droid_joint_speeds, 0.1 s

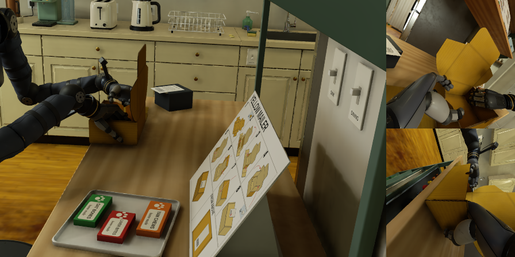R joints 37 34 -51 114 41 -55 -41, 535 -47 888, 65 -1 -76, 3 100 1, 12, tips 16 36 124, 21 64 124, 4 63 125, -12 63 121, -27 65 109. L joints 2 26 4 104 97 -55 11, 503 167 934, -1 -97 -23, -99 3 -12, 54, tips 24 -14 124, 24 -82 125, 10 -82 125, -10 -41 65, -21 -40 58. Torso joints 678. Base. Camera 752 -1355 1425, 1 94 -35, 100 1 5

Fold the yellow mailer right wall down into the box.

[0.00, 0.00, 0.00, 0.00, 0.00, 0.00, 0.00, 1.00, 0.000, 0.000, 0.000, 0.000, 0.000, 0.000, 0.000, 0.000, 0.000, 0.000, 0.000, 0.000, 0.000, 0.000, 0.000, 0.00, 0.00, 0.00, 0.00, 0.00, 0.00, 0.00, 0.42, 0.000, 0.000, 0.000, 0.000, 0.000, 0.000, 0.000, 0.000, 0.000, 0.000, 0.000, 0.000, 0.000, 0.000, 0.000, 0.000, 0.000, 0.000, 0.00]
